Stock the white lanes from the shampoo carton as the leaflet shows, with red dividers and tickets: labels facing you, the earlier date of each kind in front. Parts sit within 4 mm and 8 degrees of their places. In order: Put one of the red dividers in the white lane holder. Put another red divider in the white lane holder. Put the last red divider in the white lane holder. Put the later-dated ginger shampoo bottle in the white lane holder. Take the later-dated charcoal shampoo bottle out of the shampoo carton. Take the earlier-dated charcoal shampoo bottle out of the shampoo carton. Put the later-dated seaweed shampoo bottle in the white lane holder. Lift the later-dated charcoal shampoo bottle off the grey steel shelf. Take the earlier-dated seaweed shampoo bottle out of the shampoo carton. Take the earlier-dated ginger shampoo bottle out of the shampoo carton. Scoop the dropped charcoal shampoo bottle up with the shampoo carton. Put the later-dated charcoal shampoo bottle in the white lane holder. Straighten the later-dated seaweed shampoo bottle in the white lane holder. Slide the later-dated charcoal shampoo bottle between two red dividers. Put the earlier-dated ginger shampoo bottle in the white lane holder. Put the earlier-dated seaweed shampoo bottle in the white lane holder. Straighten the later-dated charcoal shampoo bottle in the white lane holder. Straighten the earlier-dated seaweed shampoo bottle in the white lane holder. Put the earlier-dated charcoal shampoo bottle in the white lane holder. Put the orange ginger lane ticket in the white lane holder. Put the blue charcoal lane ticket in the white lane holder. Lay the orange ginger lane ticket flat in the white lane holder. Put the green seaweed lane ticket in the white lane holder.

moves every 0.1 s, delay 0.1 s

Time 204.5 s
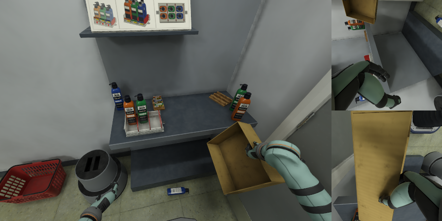C542 R601627332547528584458591493000t513534604i516545605m504544605e610608233 L437656293451565559424503435045t513490604i517432606m503431605e386607207 E489538

R498539499e487510491
R498539499e487509493
R498539500e487509495
R498539500500500499500e488508497
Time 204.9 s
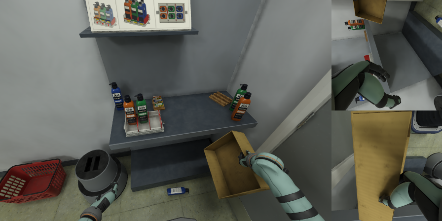C542 R601645332547528584458591493000t513534604i516545605m504544605e604613229 L437656293451565559424503435045t513490604i517432606m503431605e386607207 E489538

R498540499e489508499
R498539499e489508501
R498539500e489508503
R497539500e488508505
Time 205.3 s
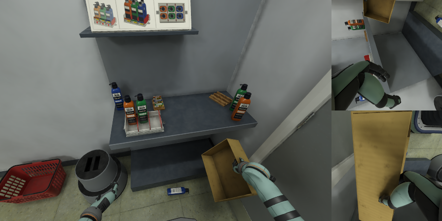C542 R600664333547528584459591493000t513534604i516545605m504544605e598617229 L437656293451565559424503435045t513490604i517432606m503431605e386607207 E489538

R497539500e488508507
R498539500e488508509
R498537500
R498534500
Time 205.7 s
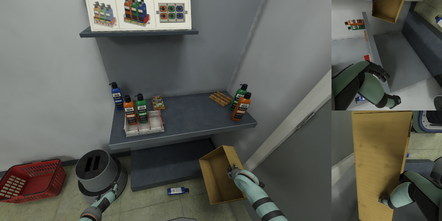C542 R599682333547527584459591493000t513534604i516545605m504544605e593621232 L437656293452565559424503435045t513490604i517432606m503431605e386607207 E489538

R498529499
R498523499500500499500
R498516499
R499510499
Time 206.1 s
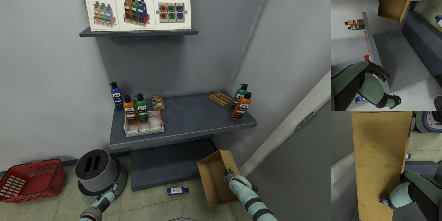C542 R598695333547527584460591493000t513534604i516545605m504544605e588623237 L437656293451565559424503435045t513490604i517432606m503431605e386607207 E489538

R500504500
hold
hold
hold
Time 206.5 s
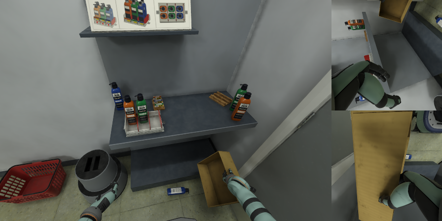C542 R598697333547527584460591493000t513534604i516545605m504544605e587624238 L437656293451565559424503435045t513490604i517432606m503431605e387607207 E489538

hold
Rt500520491
hold
hold
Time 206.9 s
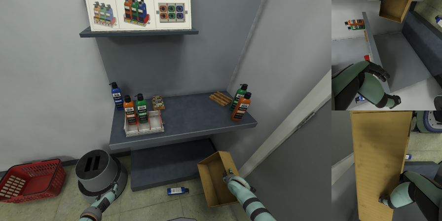C542 R598697333547527584460591493000t512534604i516545605m504544605e587624238 L437656293451565559424503435045t513490604i517432606m503431605e387607207 E489538

R500499500 L500500499
R500502499e504502501 L500503499e503506495
R500507499e508505502 L500507499e506513492
R500511499e509510502 L500511499e506518492
